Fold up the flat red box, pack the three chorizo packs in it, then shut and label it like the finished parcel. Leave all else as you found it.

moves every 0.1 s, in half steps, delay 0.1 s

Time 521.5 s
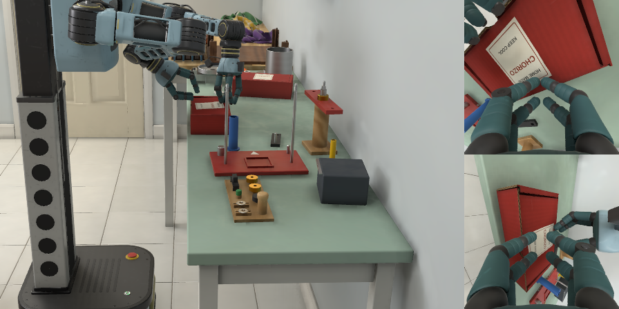C520 R469631757579561507561421506014t518485631i519515631m481515631r481485631e471575695 L498636756497598478547520586000t519507630i519490631m481490631r481510631e453584828

R496482460499502516500t500487500i500513500m500513500r500487500e510462467 L498496496t499515505
R498468430498504528500m500512500e518430427 L498478496
R500458402497506542500e515424381 L500460498t499514505e500492504
R505454386495506554500e502440338 L492454498500494500500e502478508
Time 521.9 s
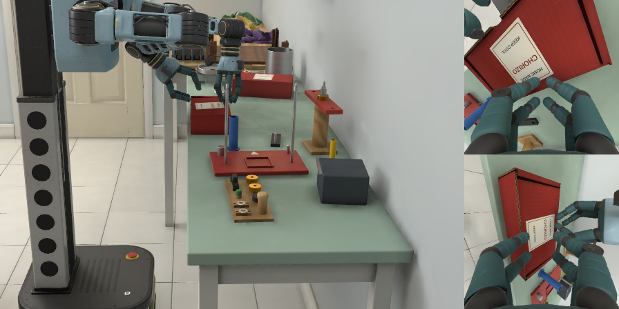C520 R469628749572570506569428506036t518473631i519526631m481526631r481474631e472570689 L498634756497598478547521586011t518518634i519490631m481490631r481510631e453584828

R514456375494504568500e476462300 L468468494504476502500t500494498
R524460367495502576500e447488288 L446486491510456505500t501490497
R536464364497502578500e426502305 L435500488512444507500t501490497e498498504
R542466370497502574500 L433504486514442507500t501494498e498504502
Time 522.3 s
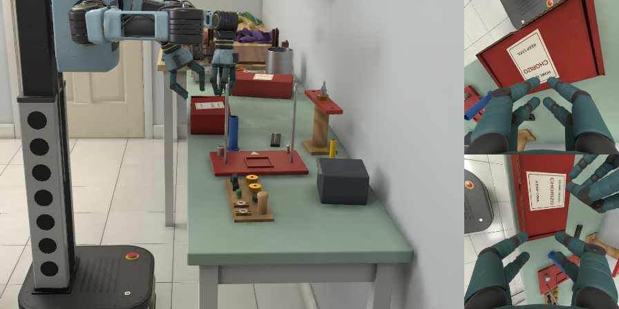C520 R472621727538592502592462506039t518472631i519528631m481528631r481472631e470561657 L492629755500598481531518593008t518514633i519490631m481490631r481510631e453581830

R543468388498500564500 L433504488514442507500
R535472414499500548500 L440510490512448507500t500499499
R523482449498500528500 L460526494508466504500
R509492477 L480538497
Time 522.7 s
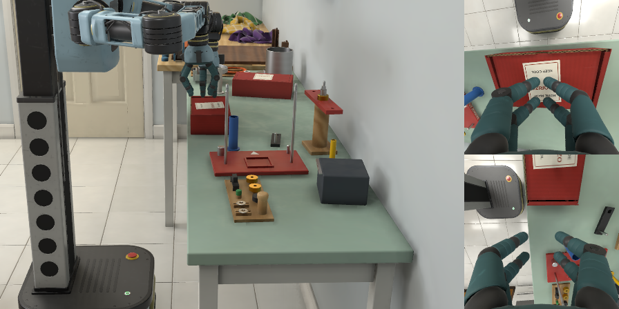C520 R478616708503600501600497506039t518472631i519528631m481528631r481472631e458562635 L481630753501599489498511599004t519510631i519490631m481490631r481510631e452582830

L494536500500496502500
L498530502
L498522502
L498518500
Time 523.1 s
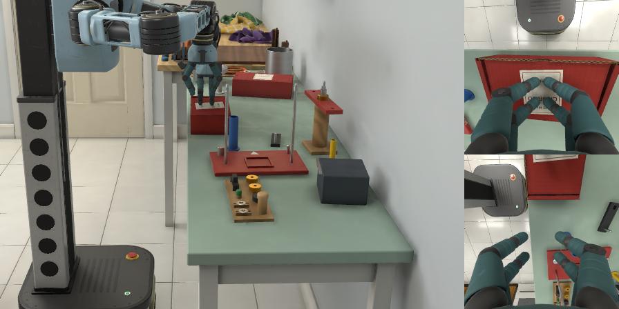C520 R479615707500600500600500506039t518472631i519528631m481528631r481472631e457562634 L480636752501599489494511599004t519510631i519490631m481490631r481509631e452585829

L498516500
Lr500502501
hold
hold
Lr500504503
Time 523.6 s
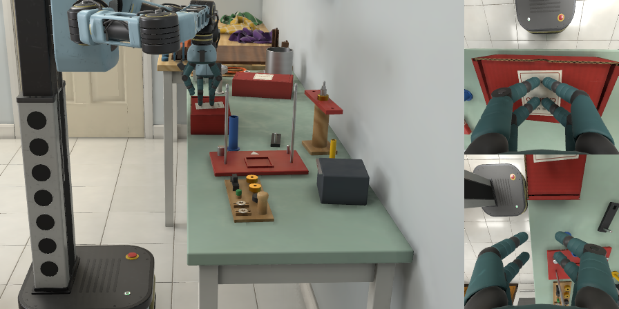C520 R479615707500600500600500506039t518472631i519528631m481528631r481472631e457562634 L480637753502599490494510599003t519509630i519490631m481490631r481508630e452585829

hold
Lt500502501r500505503
hold
Lr500506504
L498508496t500512502i500491501m500491500r500516504
L498492496t500524501i500482501m500482500r500529503
L498474498t500527500r500532502
L498460502t500523499i500489500r500531500
L497446510500500500500t500503499r500512498
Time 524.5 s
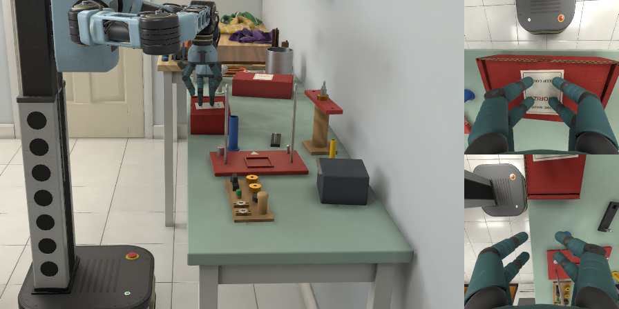C520 R479615707500600500600500506039t518472631i519528631m481528631r481472631e457562634 L480635752501599490494510599035t519529632i519477632m481477632r481526632e452584829

L492434532502500496500t500494500r500496499
L488430563504500492500r500489500
L482442605507500488500t500495500r500490500
R498500502 L476458637511500487500
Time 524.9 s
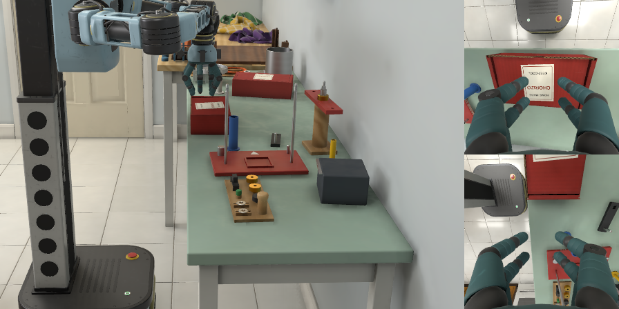C520 R479615707500600500600500506039t518472631i519528631m481528631r481472631e457562634 L480624757503599490494510599042t519531631i519472631m481472631r481534631e451580833

L475468655511498485500e399466606
L473472655513498485500t500499500e386462601
L476474639513498487500
L479480611511500489500
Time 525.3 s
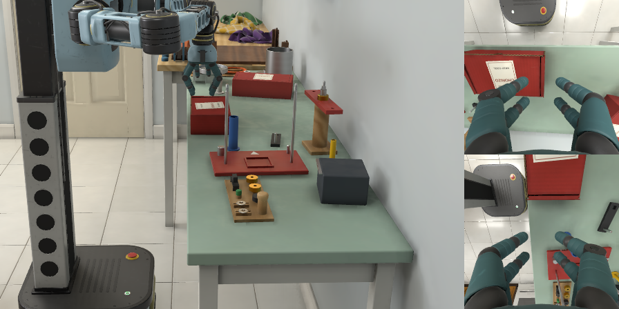C520 R479615707500600500600500506039t518472631i519528631m481528631r481472631e457562634 L475617785514599497494504600040t519528631i519472631m481472631r481529631e429572855

L488488567
hold
L498498508
hold
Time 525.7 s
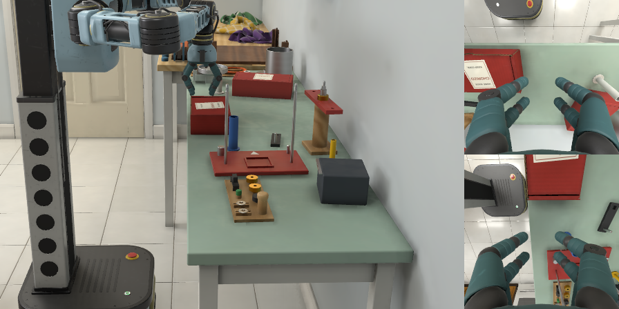C520 R479615707500600500600500506039t518472631i519528631m481528631r481472631e457562634 L473615797518598500494501600039t519528631i519472631m481472631r481528631e421570859

hold
hold
hold
hold
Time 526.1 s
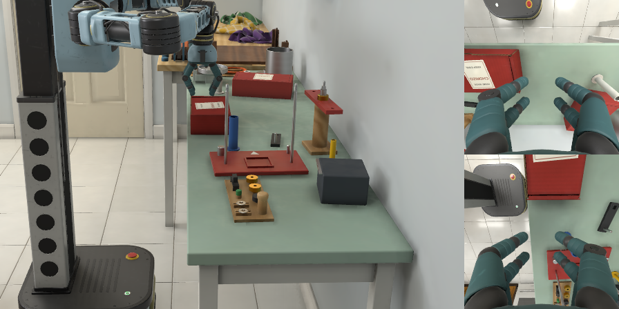C520 R479615707500600500600500506039t518472631i519528631m481528631r481472631e457562634 L473615797517598501494500600039t519528631i519472631m481472631r481528631e421570859

hold
hold
hold
hold
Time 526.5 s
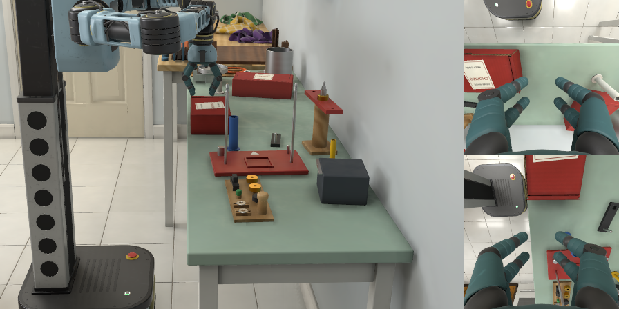C520 R479615707500600500600500506039t518472631i519528631m481528631r481472631e457562634 L473615797517598501494500600039t519528631i519472631m481472631r481528631e421570859

hold
hold
hold
hold
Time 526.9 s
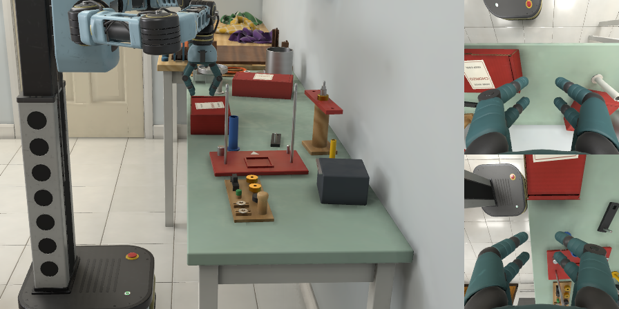C520 R479615707500600500600500506039t518472631i519528631m481528631r481472631e457562634 L473615797517598501494500600039t519528631i519472631m481472631r481528631e421570859

done
